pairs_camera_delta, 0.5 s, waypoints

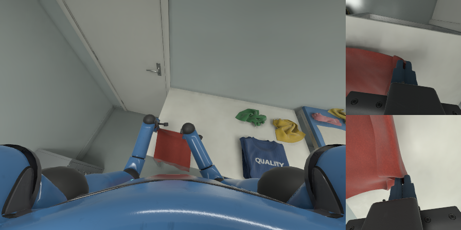R 102 149 872, 6 31 95, 24 -93 28, 5. L -122 100 904, 7 30 95, 24 -93 28, 4. Base. Head 0 57. Camera 1756, 0 -54 -84

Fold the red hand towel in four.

R: position x=+1 y=+0 z=+0 rotation rx=-0.1 ry=+0.1 rz=+0.0 grip=-2 | L: position x=+0 y=+0 z=+0 rotation rx=-0.1 ry=-0.1 rz=+0.0 grip=-2 | base forward=+45 left=-11 turn_left=+0.0 | head pan=+0.2 tilt=+0.0
